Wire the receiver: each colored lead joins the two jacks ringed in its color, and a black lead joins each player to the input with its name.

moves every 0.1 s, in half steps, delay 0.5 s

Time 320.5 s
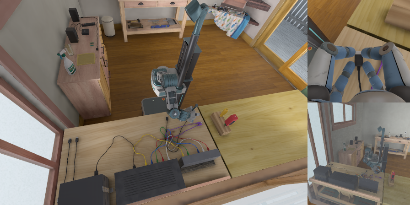C555 R599754398556570544505551414029t500477656i520500655m500525657r475500657e536671413

R485454493505520494500
R476434489504528491500
R474424488506534489500
R474418488507536488500
R474416488505536486500
R474418488505536486500
R474418488505536486500
R474418488504536485500
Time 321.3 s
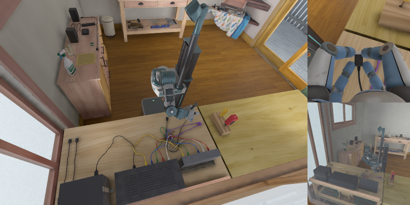C555 R596744396566566537495553415029t500477656i520500655m500525657r475500657e528664419

R473418489501534486500
R473418489501534486500
R474418488501536486500
R476420489500536487500
R476420489498536486500
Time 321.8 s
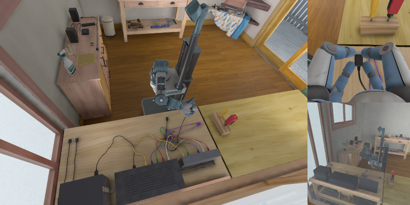C555 R590724393580557518476558422029t500477656i520500655m500525657r475500657e520655431

R476418489498536486500
R476418489495536486500
R476418489495536486500
R477418487495536486500
R475418486494536488500
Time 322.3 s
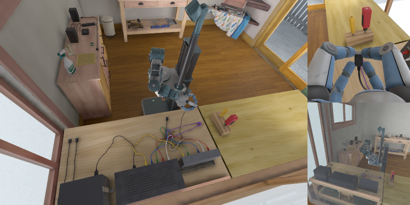C555 R584703389588547491460563433029t500477656i520500655m500525657r475500657e514647449

R477418487493536490500
R477418490491536488500
R478418489491536488500
R478418489490536490500
R478418486489536492500
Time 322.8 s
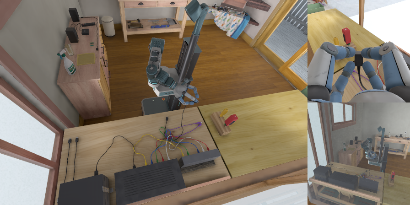C555 R577679384584534458447567448029t500477656i520500655m500525657r475500657e516644475

R480418487489536492500
R478418486489538492500
R478418489489538492500
R478416489488536493500
R478412489485536493500
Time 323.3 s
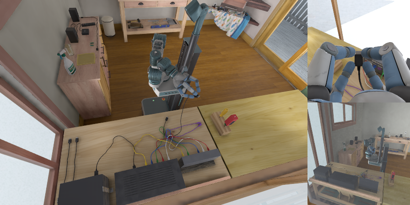C555 R571657380569523431439569461029t500477656i520500655m500525657r475500657e521648493

R480406487482534494500
R486398489479530491500
R487394490476524492500
R490392493473516492500
R495392496470510493500
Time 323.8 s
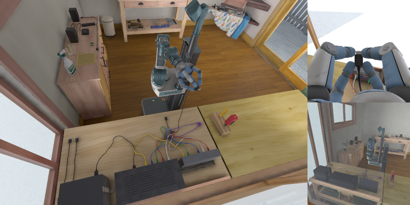C555 R565638377547512413434570474029t500477656i520500655m500525657r475500657e527653500

R497392498466506492500e518486476
R500394500466502492500e515486474
R501410498472500494500
R498432499478500496500
R500464500
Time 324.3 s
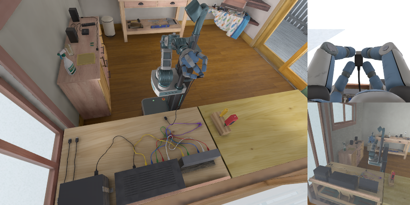C555 R560611374526492404433571476029t500477656i520500655m500525657r475500657e535653498

R502488501
hold
hold
hold
hold
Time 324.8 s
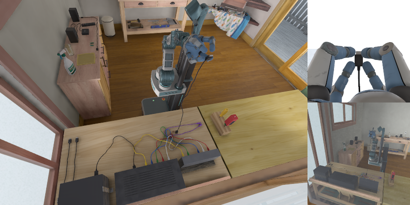C555 R560586374522467408437567461029t500477656i520500655m500525657r475500657e538650491

hold
hold
hold
hold
hold
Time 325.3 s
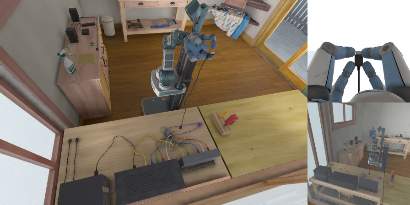C555 R560584374522465409437566459029t500477656i520500655m500525657r475500657e538649491

hold
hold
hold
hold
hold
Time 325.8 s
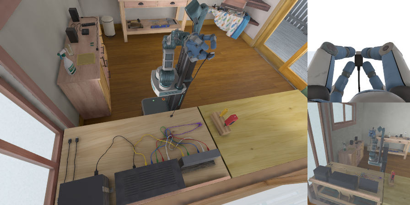C555 R560584374522465409437566459029t500477656i520500655m500525657r475500657e538649491

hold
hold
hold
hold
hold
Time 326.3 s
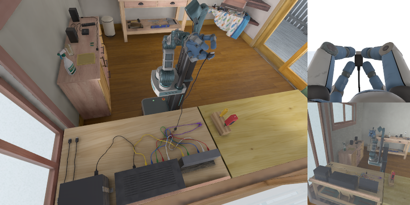C555 R560584374522465409437566459029t500477656i520500655m500525657r475500657e538649491

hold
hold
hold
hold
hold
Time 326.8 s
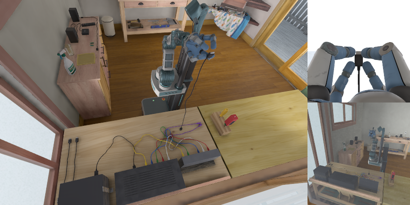C555 R560584374522465409437566459029t500477656i520500655m500525657r475500657e538649491

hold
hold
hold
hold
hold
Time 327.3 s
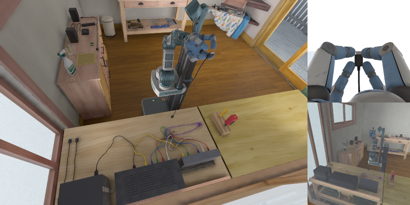C555 R560584374522465409437566459029t500477656i520500655m500525657r475500657e538649491

R500498500
hold
hold
hold
hold
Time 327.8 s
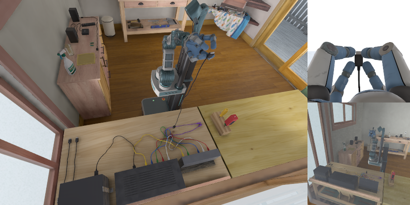C555 R560584374522465409437566459029t500477656i520500655m500525657r475500657e538649491

hold
hold
hold
hold
hold
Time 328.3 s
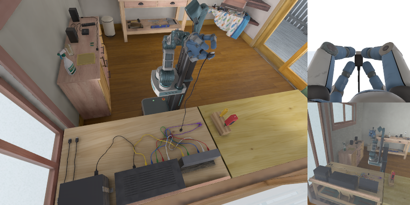C555 R560584374522465409437566459029t500477656i520500655m500525657r475500657e538649491

hold
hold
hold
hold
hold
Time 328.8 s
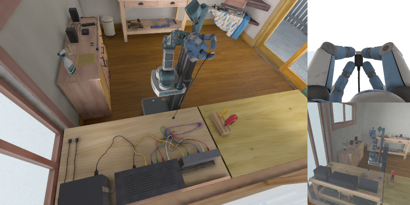C555 R560584374522465409437566459029t500477656i520500655m500525657r475500657e538649491

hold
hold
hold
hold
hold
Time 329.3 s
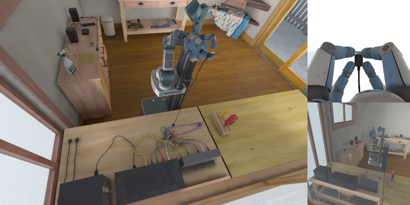C555 R560584374522465409437566459029t500477656i520500655m500525657r475500657e538649491

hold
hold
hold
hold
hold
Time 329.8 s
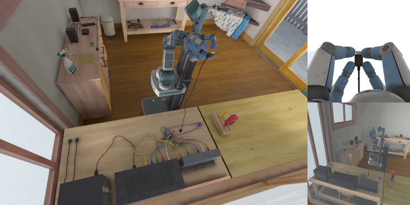C555 R560584374522465409437566459029t500477656i520500655m500525657r475500657e538649491

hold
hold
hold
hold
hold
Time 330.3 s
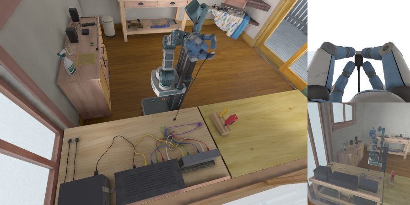C555 R560584374522465409437566459029t500477656i520500655m500525657r475500657e538649491

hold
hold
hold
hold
B502500500
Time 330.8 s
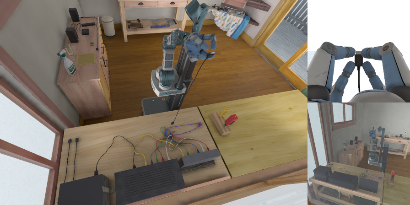C555 R560584374522465409437566459029t500477656i520500655m500525657r475500657e538649491

B504500500
B506500500
B507500500
B508500501
B509500501
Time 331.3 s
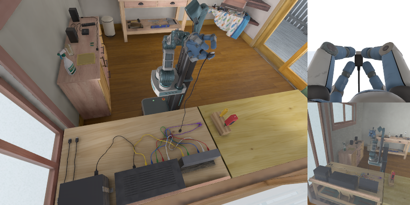C555 R560584374522465409437566459029t500477656i520500655m500525657r475500657e538649491

B510500501
B510500500
B510500500
B510500501
B510500501
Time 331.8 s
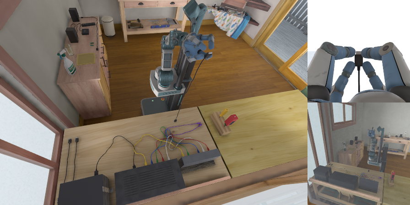C555 R557584373522465409437566459029t500477656i520500655m500525657r475500657e534649490

B509500501
B508500500
B507500500
B506500500
B505500500
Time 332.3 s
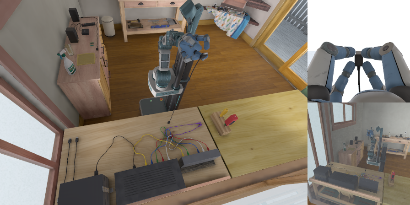C555 R552584372522465409437566459029t500477656i520500655m500525657r475500657e530649489

hold
B501500500
hold
B502500501
B504500501
